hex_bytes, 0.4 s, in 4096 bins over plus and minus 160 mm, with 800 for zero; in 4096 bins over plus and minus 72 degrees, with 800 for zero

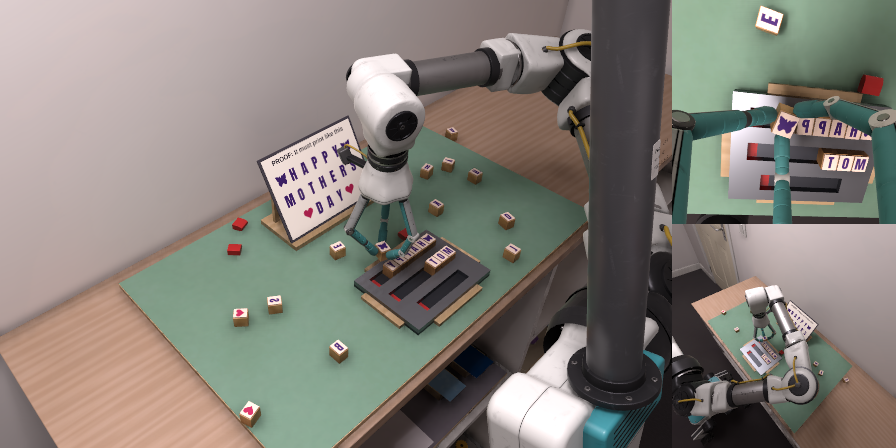R 78 702 731, 2 99 11, 94 -5 35, 20, tips 0 -14 197, 17 7 198, -16 7 198. Base. Camera 780, 0 66 75, 100 0 0

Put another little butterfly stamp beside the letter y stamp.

7907B584F8188186C4F8E800800800800800800800800800800800800
